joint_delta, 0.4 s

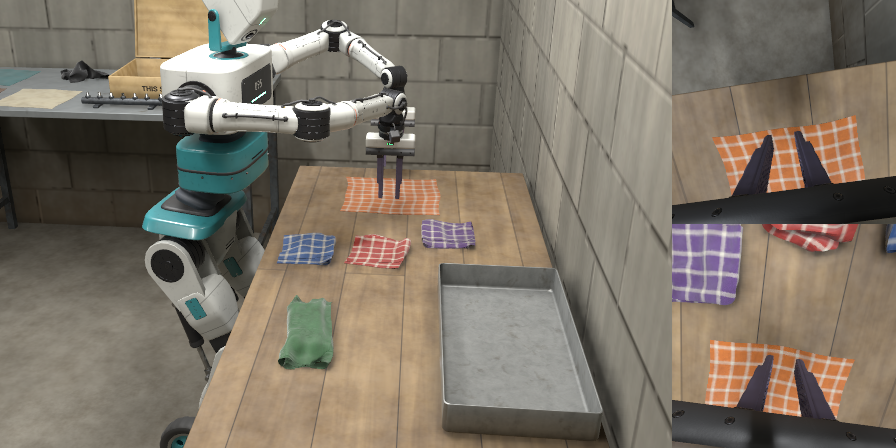R joints 89 -4 -93 64 91 -85 -33, 485 81 57, -1 3 -100, -98 -18 0, 34. L joints 111 61 -121 106 96 -76 -38, 438 328 57, 0 0 -100, 98 18 0, 34. Torso joints 334. Base. Camera 914 -1910 876, -25 88 -41, 96 28 0

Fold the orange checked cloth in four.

R495498471500504521502500 L489494479501488530507500 B500500500
